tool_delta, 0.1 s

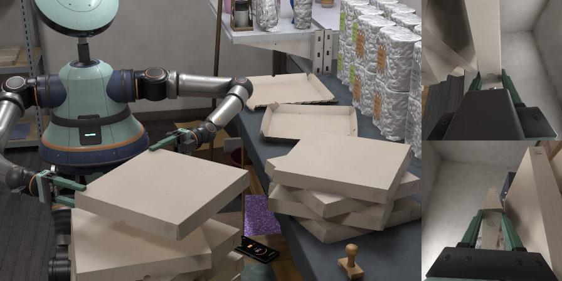R -349 787 1499, 86 -1 -51, 1 100 0, 40. L -184 784 1732, -65 -1 -76, 0 -100 1, 39. Camera 979, -1 39 92, 100 3 0

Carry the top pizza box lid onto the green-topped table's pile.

R539521473500506500496 L491479542501494501492
